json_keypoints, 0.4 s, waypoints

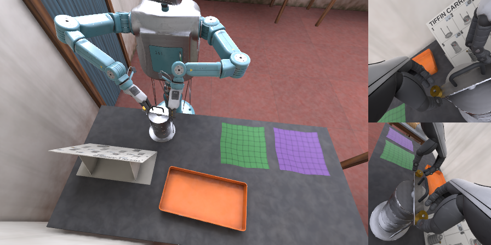R 481 -63 242, 1 10 -100, 59 80 8, 34, tips 15 22 125, 21 71 125, 4 71 126. L 496 81 242, -2 -11 -99, -100 -9 3, 33, tips 15 -23 124, 21 -71 125, 4 -72 126. Base. Camera 988 185 965, -51 -4 -86, -10 99 2
{"right": {"points": [479.7, -74.9, 361.5, 464.7, -84.5, 239.8, 496.6, -41.6, 244.3], "thumb": [15.2, 22.2, 124.7], "index": [20.8, 71.0, 124.9], "middle": [3.6, 70.9, 125.6]}, "left": {"points": [498.1, 95.0, 360.9, 469.3, 79.0, 242.5, 522.5, 83.9, 240.9], "thumb": [15.1, -22.7, 124.3], "index": [20.7, -70.9, 125.1], "middle": [4.4, -71.5, 125.7]}, "base": [0.0, 0.0, 0.000]}

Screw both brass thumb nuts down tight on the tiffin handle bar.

{"right": {"points": [477.2, -75.7, 352.4, 465.8, -80.7, 231.2, 490.3, -47.8, 234.6], "thumb": [15.0, 25.0, 123.9], "index": [20.8, 61.2, 125.0], "middle": [4.4, 60.5, 124.7]}, "left": {"points": [500.5, 93.7, 352.3, 478.7, 78.6, 233.8, 516.8, 81.7, 232.5], "thumb": [15.2, -30.1, 124.4], "index": [20.7, -62.6, 125.2], "middle": [4.4, -63.1, 125.0]}, "base": [0.1, 0.0, 0.000]}
